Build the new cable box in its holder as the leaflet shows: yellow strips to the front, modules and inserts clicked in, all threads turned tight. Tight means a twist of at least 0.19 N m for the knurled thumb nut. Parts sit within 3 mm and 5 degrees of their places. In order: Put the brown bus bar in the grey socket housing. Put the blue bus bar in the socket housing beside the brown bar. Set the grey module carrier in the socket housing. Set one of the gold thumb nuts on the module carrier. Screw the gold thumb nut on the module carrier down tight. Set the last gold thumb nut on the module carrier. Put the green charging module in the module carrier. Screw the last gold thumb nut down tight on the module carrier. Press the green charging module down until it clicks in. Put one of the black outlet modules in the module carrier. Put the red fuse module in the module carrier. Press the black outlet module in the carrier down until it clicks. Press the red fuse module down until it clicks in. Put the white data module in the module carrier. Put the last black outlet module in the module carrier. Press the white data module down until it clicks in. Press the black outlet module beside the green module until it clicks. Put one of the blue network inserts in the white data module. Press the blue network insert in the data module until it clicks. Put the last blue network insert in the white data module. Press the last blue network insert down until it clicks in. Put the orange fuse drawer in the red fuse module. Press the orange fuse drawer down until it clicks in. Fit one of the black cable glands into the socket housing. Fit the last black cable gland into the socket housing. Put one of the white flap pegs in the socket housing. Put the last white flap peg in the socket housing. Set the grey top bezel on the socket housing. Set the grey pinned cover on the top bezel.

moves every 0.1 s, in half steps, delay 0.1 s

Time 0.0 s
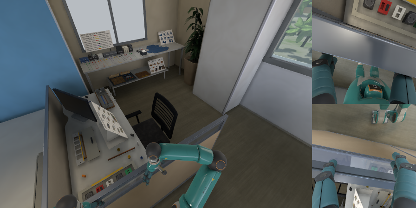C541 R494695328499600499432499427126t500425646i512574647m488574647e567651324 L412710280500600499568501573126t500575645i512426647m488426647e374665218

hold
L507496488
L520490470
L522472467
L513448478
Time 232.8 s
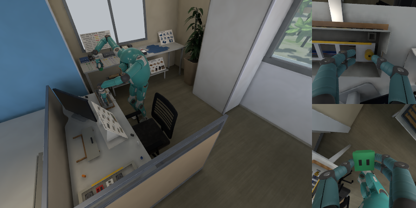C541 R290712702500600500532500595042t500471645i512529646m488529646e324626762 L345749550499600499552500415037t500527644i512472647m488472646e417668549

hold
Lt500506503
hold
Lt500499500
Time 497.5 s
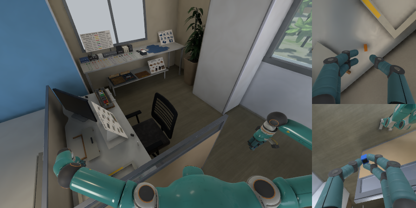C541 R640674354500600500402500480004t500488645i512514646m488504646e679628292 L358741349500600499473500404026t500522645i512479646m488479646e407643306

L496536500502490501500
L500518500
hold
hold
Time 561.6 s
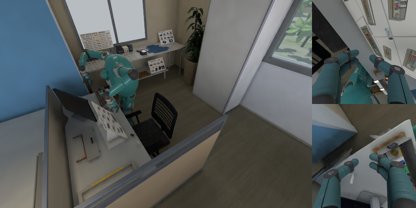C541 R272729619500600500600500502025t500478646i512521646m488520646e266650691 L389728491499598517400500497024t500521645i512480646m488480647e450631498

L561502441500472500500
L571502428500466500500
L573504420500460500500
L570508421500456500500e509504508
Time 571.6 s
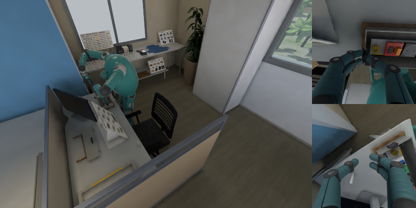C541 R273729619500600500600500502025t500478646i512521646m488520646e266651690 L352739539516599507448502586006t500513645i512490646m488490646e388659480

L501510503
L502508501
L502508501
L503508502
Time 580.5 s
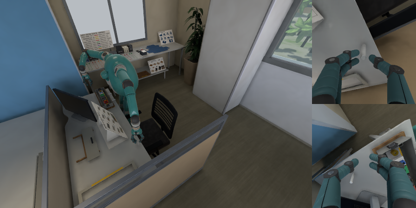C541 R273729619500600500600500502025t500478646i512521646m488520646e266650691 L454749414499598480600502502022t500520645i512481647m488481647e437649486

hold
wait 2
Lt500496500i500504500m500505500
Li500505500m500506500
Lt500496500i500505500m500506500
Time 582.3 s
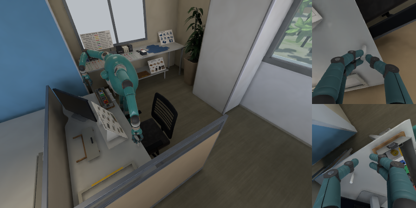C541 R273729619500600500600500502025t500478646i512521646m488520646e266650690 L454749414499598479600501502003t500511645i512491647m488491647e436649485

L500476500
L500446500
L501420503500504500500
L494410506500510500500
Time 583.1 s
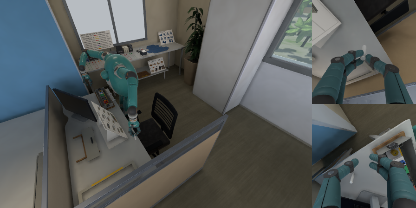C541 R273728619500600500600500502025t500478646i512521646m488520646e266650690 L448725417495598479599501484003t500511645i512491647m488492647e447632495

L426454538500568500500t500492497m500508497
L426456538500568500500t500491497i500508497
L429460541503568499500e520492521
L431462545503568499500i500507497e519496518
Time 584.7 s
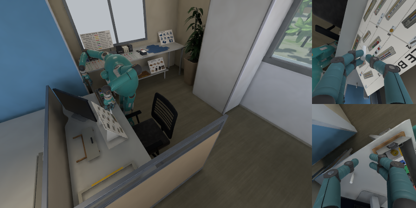C541 R273728619500600500600500502025t500478646i512521646m488520646e266650690 L389700472483598514439500421003t500511646i512491647m488492647e457625507

L435502589500556500500
L434504591500556500500
L435504589502554501500
L433506588502554501500
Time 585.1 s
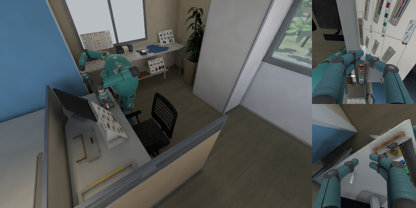C541 R273728619500600500600500502025t500478646i512521646m488520646e266650690 L375701492491598519411501455003t500511646i512491647m488492647e451626500

L433508588502552501500t500492496i500506497
L433512588503552499500
Re501500498 L431516589502552501500e391526445
L430520586502552501500t500492497i500506498m500508497
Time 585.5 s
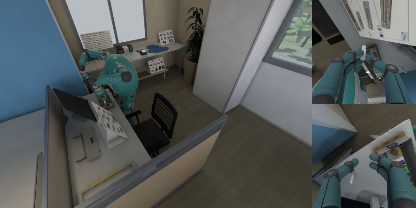C541 R273728619500600500600500502025t500478646i512521646m488520646e266650690 L361702512500597522400501495002t500511645i512491646m488492647e434632488

L429524584500552500500
L429530581500552500500
L425534579502552501500
L426538577502552501500e354538506
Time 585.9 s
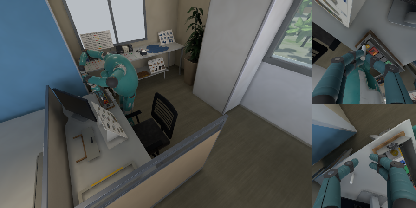C541 R273729619500600500600500502025t500478646i512521646m488520646e266650690 L346708531509597521406501535002t500511645i512491647m488492647e404639480

L426542577502554501500e356536524
L430540575502552501500t500491496
L445532561500542500500
L463524543500530500500
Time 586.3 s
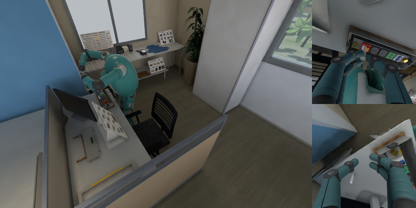C541 R272728619500600500600500502025t500478646i512521646m488520646e266650690 L330716547517597517428500569002t500511645i512491647m488492647e373648485

L481512521501516503500
L494504506
hold
hold
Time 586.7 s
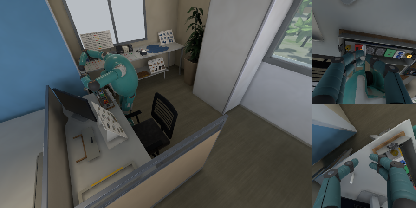C541 R273728619500600500600500502025t500478646i512521646m488520646e266650690 L325720553519597514439500579002t500511645i512491647m488492647e363651489

B499499499
B497496496
B493490489
R501500503 B489483482
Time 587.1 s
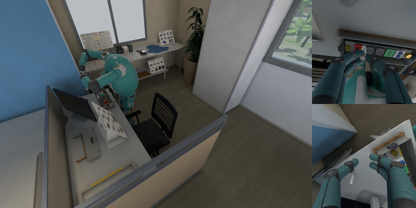C541 R273729620500600500600500502025t500478646i512521646m488520646e266650692 L325720554518597515439500579002t500511645i512491647m488492647e363651490

B484477476
B480473471
B478470467
B477468464
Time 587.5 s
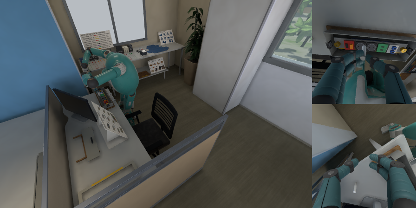C541 R274729639500600500600500495025t500478646i512521646m488520646e273650711 L322720569519597513444500583002t500511645i512491647m488492647e355651503

B477468464
B478470466
B481473470
B484477475
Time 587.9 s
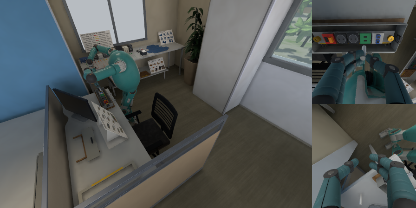C541 R279729668500600500599500484025t500478646i512521646m488520646e286650739 L319720594521597511454500589002t500511645i512491647m488492647e345651523

B487482480
B492489487
B497495494
hold
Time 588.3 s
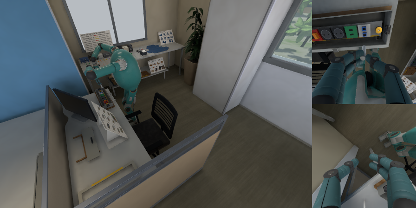C541 R284729685500600500597500478025t500478646i512521646m488520646e295650755 L319720608521597509459500591002t500511645i512491647m488492647e340651536

hold
hold
hold
L493506516500508500500
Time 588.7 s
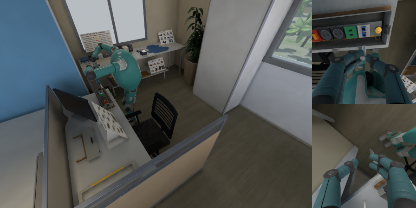C541 R284729684500600500597500477025t500478646i512521646m488520646e295650755 L318720607521597510460500591002t500511645i512491647m488492647e339651536

L483516532500518500500
L476522544500526500500
L473526554500530500500
L473534556500530500500
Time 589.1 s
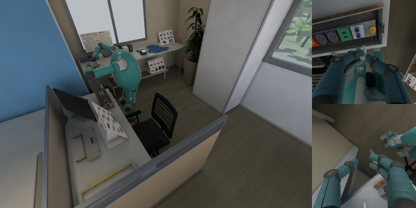C541 R284729685500600500597500477025t500478646i512521646m488520646e295650756 L315723614522597507471500596002t500511645i512491647m488492647e333654543

L476542548500526500500
L485550529500516500500
L494554510499508502500
L499544502
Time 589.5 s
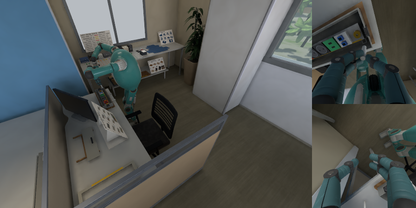C541 R284729685500600500597500477025t500478646i512521646m488520646e295650756 L310732623524597502489500599002t500511645i512491647m488492647e325660554

L500528500502500501500
hold
hold
L500500500
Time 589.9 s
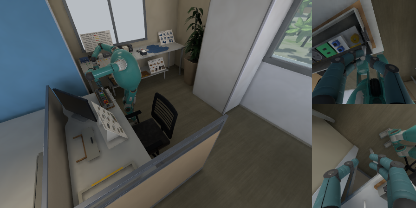C541 R284729685500600500597500477025t500478646i512521646m488520646e295650756 L310738624524597502491500600002t500511645i512491647m488492647e325664555

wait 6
L501500498
hold
hold
hold
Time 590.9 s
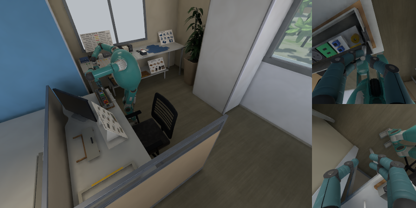C541 R284729685500600500597500477025t500478646i512521646m488520646e295650756 L310738624523597503491500600002t500511645i512491647m488492647e325664555

L505506499498500503500
L510514499496502507500
L512518500495502509500
L511514502495500509500
L506508501
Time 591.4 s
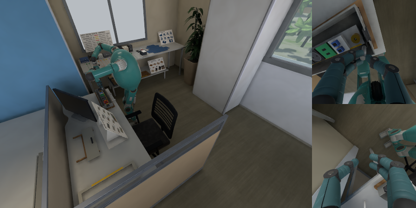C541 R284729685500600500597500477025t500478646i512521646m488520646e295650756 L312741623519598500491502600002t500511645i512491647m488492647e325665555

L502502501499500502500
hold
hold
hold
hold
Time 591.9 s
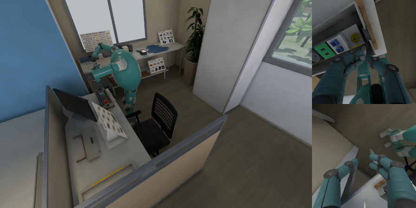C541 R284729685500600500597500477025t500478646i512521646m488520646e295650756 L313742623517599499491503600002t500511645i512491647m488492647e325665555

hold
L498506499497500501500
L497510501
L499510502
L503508499
L503506499
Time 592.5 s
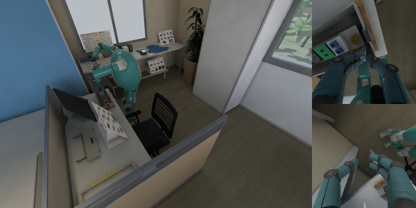C541 R284729685500600500597500477025t500478646i512521646m488520646e295650756 L312744624517599497491504600002t500511645i512491647m488492647e325666556

L502506501
L500506500
hold
hold
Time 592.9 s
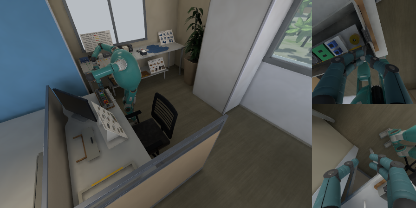C541 R284729685500600500597500477025t500478646i512521646m488520646e295650756 L313745624517599497491504600002t500511645i512491647m488492647e325667557

hold
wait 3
L500510500
L500518500
L500514500
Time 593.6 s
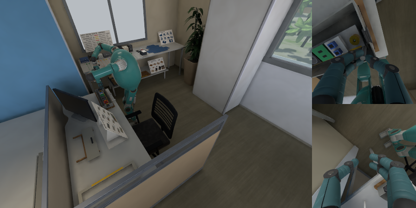C541 R284728685500600500597500477025t500478646i512521646m488520646e295650756 L313746623517599497491504600002t500511645i512491647m488492647e325667557

hold
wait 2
Lt500495498i500503498m500504498
Lt500501499i500498499m500498499
Lt500505500i500494500m500493499
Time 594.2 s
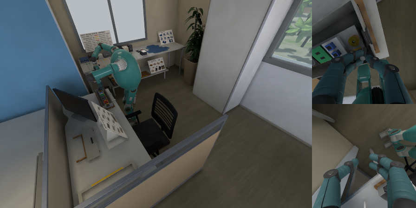C541 R284729685500600500597500477025t500478646i512521646m488520646e295650756 L313748623517599497491504600003t500511645i512491646m488491647e325668557

Lt500506500i500494500
Lt500505501i500494501m500493500
Lt500504501i500497500m500497500
Lt500504501i500499500
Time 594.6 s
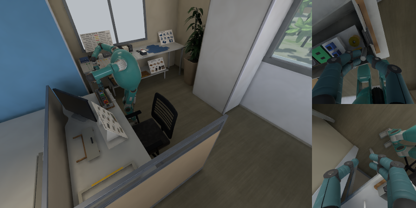C541 R284729685500600500597500477025t500478646i512521646m488520646e295650756 L313748623517599497491504600013t500515645i512485647m488484646e325668557

hold
Lt500505501
Lt500505502
L499496502t500509502i500497500m500497500
R500502500 L498476503500498500500t500510502
L494456499500490500500t500510501
L475458480502472501500t500508501
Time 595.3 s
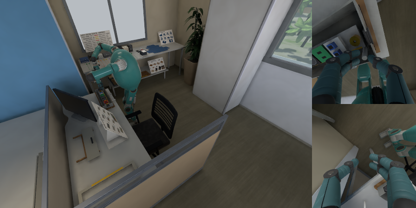C541 R284729685500600500597500477025t500478646i512521646m488520646e295650756 L313746623517599497491504599019t500519645i512482647m488482646e325667556

L452472460502452501500t500499500
L444488450502442501500t500496499e518484469
L442494449502440501500t500495499e517490471
L443496452502440501500
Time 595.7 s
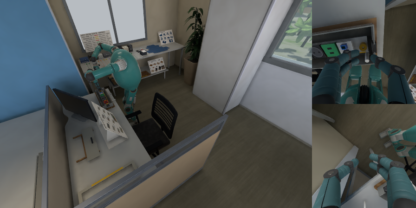C541 R284729685500600500597500477025t500478646i512521646m488520646e295650756 L304739616516599504459503591025t500523646i512481647m488481646e328663550

R502500501 L445500451502438501500
R500498500499500502500 L444498450501438503500
R500500500 L443500452501440503500
L443500452502440501500
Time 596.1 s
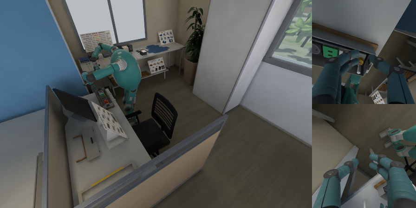C541 R284729685500600500597500477025t500478646i512521646m488520646e295650756 L291739606511599511422502563022t500520645i512481647m488481646e332663545

L444500453503438502500
L443498452503438502500
L445500451502440501500
L444500453502440501500
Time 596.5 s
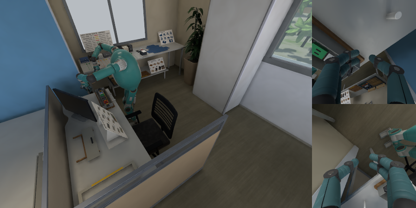C541 R284729685500600500597500477025t500478646i512521646m488520646e295650756 L277738596504598517402501520022t500520645i512481647m488481646e334663543

L444500453503438502500
L444498453503438502500
L446498454503440502500
L456498464501452503500
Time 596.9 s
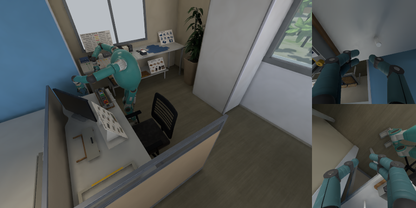C541 R284729685500600500597500477025t500478646i512521646m488520646e295650756 L265738585495598519404501473022t500520645i512481647m488481646e333664543

L469500474501468503500
L483500485502482501500
hold
hold
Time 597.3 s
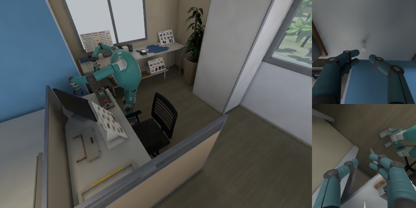C541 R284729685500600500597500477025t500478646i512521646m488520646e295650756 L257738579490598518415501448022t500520645i512481647m488481646e332665545

hold
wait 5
R499500497
hold
R498500499
